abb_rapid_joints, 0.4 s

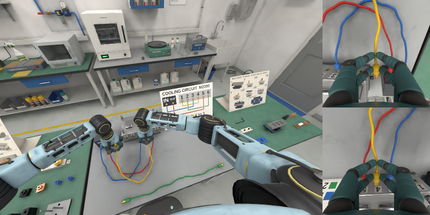R joints 56 14 -78 76 58 -85 -27, 472 -23 92, -1 0 -100, 4 100 0, 0, tips 19 -6 132, 19 10 131, -19 13 130, -19 -12 130. L joints 59 39 -80 95 65 -82 -31, 464 157 113, -1 0 -100, -7 100 0, 1, tips 19 7 132, 19 -10 131, -19 -13 130, -19 13 130. Torso joints 834. Base. Camera 133 -21 716, 67 -19 -72, -27 -96 0
T_ROB_R: MoveAbsJ [56.3,13.6,-78.1,75.8,57.9,-84.9,-27.4], vmax, fine, tool0;
T_ROB_R: g_MoveTo 0.0;
T_ROB_R: Set_thumb [18.8,-6.4,131.9];
T_ROB_R: Set_index [18.6,9.9,131.4];
T_ROB_R: Set_middle [-18.6,13.5,130.5];
T_ROB_R: Set_ring [-18.6,-12.5,130.5];
T_ROB_L: MoveAbsJ [58.7,39.1,-79.6,94.7,65.4,-82.5,-31.1], vmax, fine, tool0;
T_ROB_L: g_MoveTo 0.7;
T_ROB_L: Set_thumb [19.1,6.8,131.7];
T_ROB_L: Set_index [18.6,-10.1,131.3];
T_ROB_L: Set_middle [-18.6,-13.0,130.3];
T_ROB_L: Set_ring [-18.6,13.1,130.0];
Set_torso [834.3];
Set_base [0.0,0.0,0.0];

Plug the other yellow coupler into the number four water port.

T_ROB_R: MoveAbsJ [54.7,10.0,-79.4,67.1,56.5,-79.5,-33.2], vmax, fine, tool0;
T_ROB_R: Set_thumb [18.4,22.1,112.6];
T_ROB_R: Set_index [18.6,-29.4,102.3];
T_ROB_R: Set_middle [-18.6,-23.6,105.8];
T_ROB_R: Set_ring [-18.6,24.2,105.5];
T_ROB_L: MoveAbsJ [58.9,38.8,-79.9,94.2,65.6,-82.2,-34.7], vmax, fine, tool0;
T_ROB_L: g_MoveTo 0.0;
T_ROB_L: Set_thumb [18.8,-21.6,113.0];
T_ROB_L: Set_index [18.6,28.8,102.8];
T_ROB_L: Set_middle [-18.6,23.3,105.5];
T_ROB_L: Set_ring [-18.6,-22.7,106.1];
Set_base [-0.1,0.0,0.0];
